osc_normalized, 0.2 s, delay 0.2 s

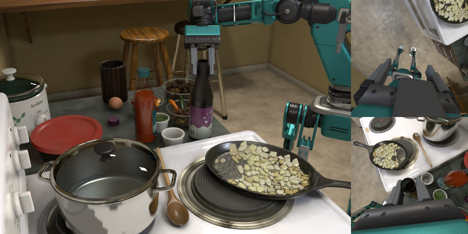R 446 -377 182, 58 27 -77, 43 -90 1, 34. L 347 -7 262, 0 0 -100, 0 -100 0, 94. Camera 1327 -65 544, -81 -36 -47, -41 91 0

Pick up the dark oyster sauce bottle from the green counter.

[0.002, -0.001, 0.001, 0.002, 0.000, 0.000, -0.64, 0.000, 0.000, 0.000, 0.000, 0.000, 0.000, -1.00]
